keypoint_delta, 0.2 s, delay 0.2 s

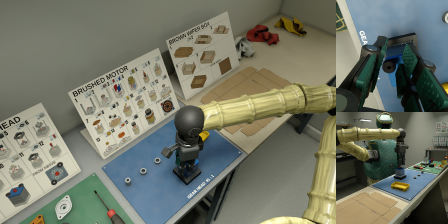R 64 770 459, -1 100 1, -21 -1 98, 24. Camera 890, 1 74 67, 100 -1 0

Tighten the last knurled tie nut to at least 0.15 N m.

R509500489530501521471501476
